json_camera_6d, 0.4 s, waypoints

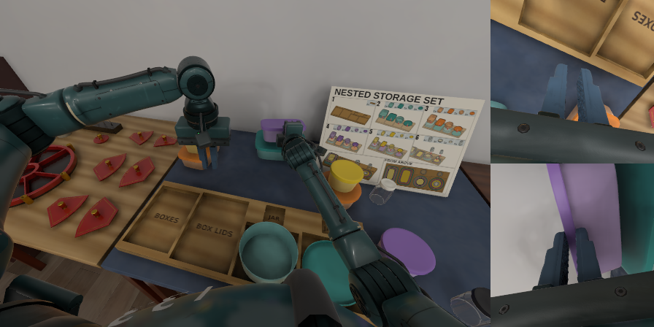R 141 -115 688, 0 -47 88, 0 88 47, 10. L -89 -1 499, 0 73 69, -100 -3 3, 13. Base. Head 15 43. Camera 521, 0 -73 -68
{"right": {"position": [0.141, -0.115, 0.688], "rotation": [1.000, 0.000, -0.002, 0.000, 0.884, 0.468], "gripper": 0.010}, "left": {"position": [-0.089, -0.001, 0.499], "rotation": [-0.039, 0.686, -0.727, -0.999, -0.027, 0.028], "gripper": 0.013}, "base": [0.000, 0.000, 0.000], "head": [0.258, 0.752]}

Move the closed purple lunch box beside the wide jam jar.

{"right": {"position": [0.141, -0.124, 0.679], "rotation": [1.000, 0.000, -0.001, 0.000, 0.871, 0.491], "gripper": 0.000}, "left": {"position": [-0.089, -0.001, 0.499], "rotation": [-0.039, 0.686, -0.727, -0.999, -0.027, 0.028], "gripper": 0.013}, "base": [0.000, 0.000, 0.000], "head": [0.258, 0.752]}
